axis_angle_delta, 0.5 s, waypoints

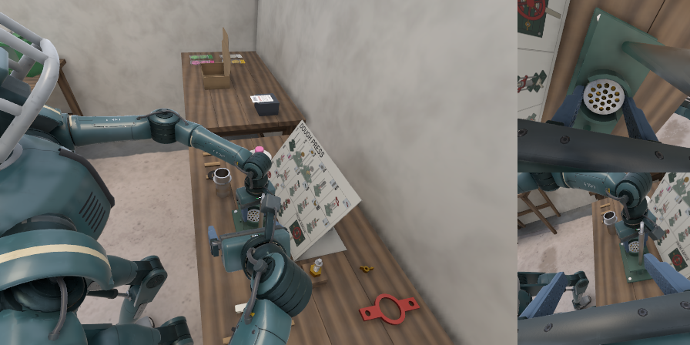R 369 -231 319, 21 81 -55, 95 -30 -7, 110. L 513 -76 100, 0 1 -100, -99 16 0, 55. Base. Camera 209 -491 749, 44 60 -67, 83 -56 5

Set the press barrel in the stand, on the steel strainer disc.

left position: 0.0 0.0 0.2; rotation: -0.61 0.78 0.10 0.1; gripper: 7.1
base: 0.0 0.0 0.0
